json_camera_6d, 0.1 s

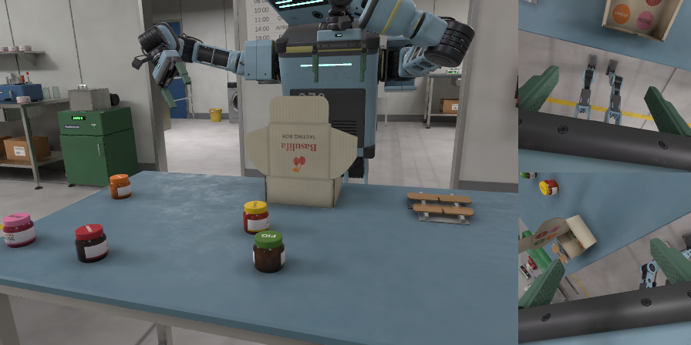R -245 -244 1197, 45 86 -24, -51 47 72, 110. L 213 -255 1046, 3 96 28, -95 -6 29, 110. Base. Camera 355, -3 -96 -28
{"right": {"position": [-0.245, -0.244, 1.197], "rotation": [-0.733, 0.201, -0.650, -0.508, 0.472, 0.720], "gripper": 0.110}, "left": {"position": [0.213, -0.255, 1.046], "rotation": [-0.296, 0.278, -0.914, -0.955, -0.055, 0.293], "gripper": 0.110}, "base": [0.000, 0.000, 0.000]}

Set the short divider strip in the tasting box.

{"right": {"position": [-0.227, -0.246, 1.185], "rotation": [-0.751, 0.255, -0.609, -0.377, 0.592, 0.712], "gripper": 0.110}, "left": {"position": [0.213, -0.256, 1.046], "rotation": [-0.296, 0.277, -0.914, -0.955, -0.055, 0.293], "gripper": 0.110}, "base": [0.000, 0.000, 0.000]}
